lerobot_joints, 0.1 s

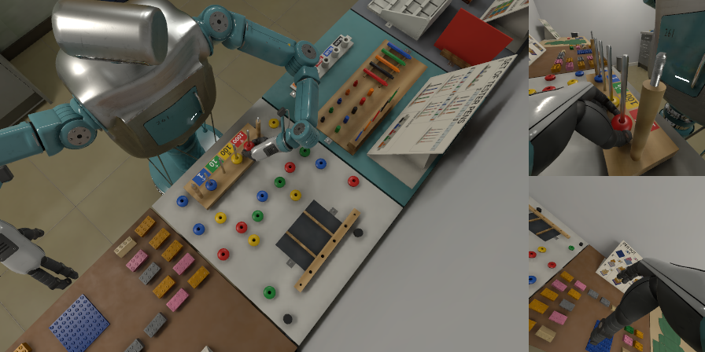R joints 30 114 25 105 113 -88 24, 394 -408 1218, 0 0 -100, 100 0 0, 96, tips 15 -12 123, 21 106 124, 4 106 125. L joints 64 44 -60 101 115 -85 -23, 363 127 863, -64 -4 -76, -7 100 0, 19, tips 16 -23 124, 15 -69 125, 7 -44 67. Torso joints 219. Base. Camera 709 -135 1882, -22 21 -95, 68 73 1
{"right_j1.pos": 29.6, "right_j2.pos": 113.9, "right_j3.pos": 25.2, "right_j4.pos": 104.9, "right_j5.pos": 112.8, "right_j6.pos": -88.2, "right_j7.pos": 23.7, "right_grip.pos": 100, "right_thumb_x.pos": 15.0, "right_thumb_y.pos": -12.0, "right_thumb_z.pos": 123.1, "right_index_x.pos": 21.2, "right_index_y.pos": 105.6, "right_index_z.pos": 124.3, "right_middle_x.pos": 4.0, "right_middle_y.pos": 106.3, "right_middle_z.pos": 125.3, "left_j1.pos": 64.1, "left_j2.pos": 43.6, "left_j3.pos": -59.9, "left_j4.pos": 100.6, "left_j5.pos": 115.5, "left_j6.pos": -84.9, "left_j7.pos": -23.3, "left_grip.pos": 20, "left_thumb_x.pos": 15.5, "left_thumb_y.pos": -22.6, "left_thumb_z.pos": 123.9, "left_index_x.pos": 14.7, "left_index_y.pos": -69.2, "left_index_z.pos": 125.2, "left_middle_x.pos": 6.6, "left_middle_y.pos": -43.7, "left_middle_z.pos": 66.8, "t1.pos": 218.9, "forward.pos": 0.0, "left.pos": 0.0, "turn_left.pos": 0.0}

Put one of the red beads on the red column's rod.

{"right_j1.pos": 29.5, "right_j2.pos": 113.9, "right_j3.pos": 25.2, "right_j4.pos": 104.9, "right_j5.pos": 112.8, "right_j6.pos": -88.2, "right_j7.pos": 23.7, "right_grip.pos": 100, "right_thumb_x.pos": 15.0, "right_thumb_y.pos": -12.0, "right_thumb_z.pos": 123.1, "right_index_x.pos": 21.2, "right_index_y.pos": 105.6, "right_index_z.pos": 124.3, "right_middle_x.pos": 4.0, "right_middle_y.pos": 106.3, "right_middle_z.pos": 125.3, "left_j1.pos": 64.3, "left_j2.pos": 43.4, "left_j3.pos": -59.8, "left_j4.pos": 100.3, "left_j5.pos": 115.6, "left_j6.pos": -85.0, "left_j7.pos": -23.3, "left_grip.pos": 20, "left_thumb_x.pos": 15.5, "left_thumb_y.pos": -21.6, "left_thumb_z.pos": 123.9, "left_index_x.pos": 14.7, "left_index_y.pos": -69.3, "left_index_z.pos": 125.3, "left_middle_x.pos": 6.6, "left_middle_y.pos": -43.8, "left_middle_z.pos": 67.0, "t1.pos": 218.9, "forward.pos": -0.1, "left.pos": 0.0, "turn_left.pos": 0.0}
